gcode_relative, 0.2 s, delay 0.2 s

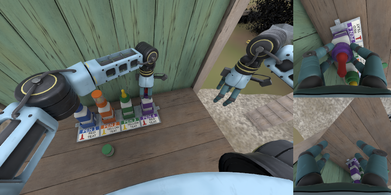R 345 -411 240, 0 1 -100, -73 68 0, 67, tips 19 -42 131, 19 42 131, -19 42 131, -19 -42 131. L 487 -108 172, 0 0 -100, -95 32 0, 36, tips 19 26 131, 19 -27 131, -19 -25 131, -19 26 131. Base. Camera 127 -20 613, 60 -14 -79, -24 -97 0

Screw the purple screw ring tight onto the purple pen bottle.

T1 G91 G1 X0.0 Y0.0 Z0.0 A0.0 B0.0 C0.0 S68.1
T2 G91 G1 X0.0 Y0.0 Z0.0 A0.1 B0.0 C24.1 S45.8
